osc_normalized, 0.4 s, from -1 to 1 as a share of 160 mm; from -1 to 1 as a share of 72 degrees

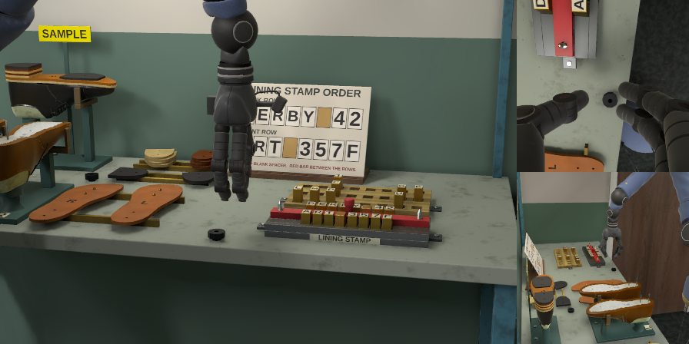R 337 -640 897, 0 -1 -100, -99 15 0, 35, tips 0 -29 176, 15 28 178, -15 28 178. Base. Camera -1084 -784 1294, 96 7 -25, 7 -100 -1

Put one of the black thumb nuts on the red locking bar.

[-0.027, 0.189, -0.261, 0.002, 0.000, 0.360, 0.54, 0.000, 0.000, 0.000, 0.000, 0.000, 0.000, 0.000, 0.000, 0.000, 0.000, 0.000, 0.000]
